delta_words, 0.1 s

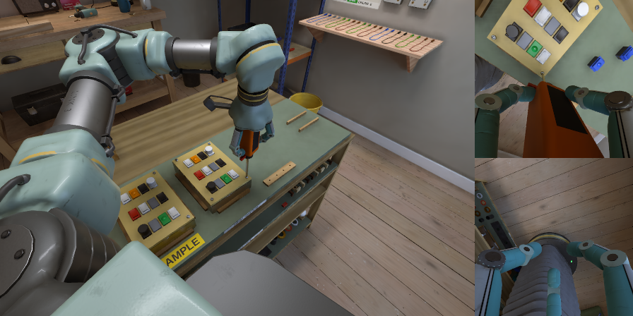R 517 435 67, 0 100 0, -14 0 -99, 38, tips 0 -27 146, 23 14 146, -23 13 147. L 26 384 428, -2 98 18, -36 -18 91, 37, tips 0 25 144, 24 -20 144, -24 0 143. Base. Head 36 46. Camera 583, 0 72 70, 100 0 0

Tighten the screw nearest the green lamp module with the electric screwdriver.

R right 1 down 1 away 1 tipaway 0 open 1t500500500i500500500m500500500 L right 3 up 4 away 2 ccw 4 tipright 1 close 16t499492497i469523481m541492478 E500500
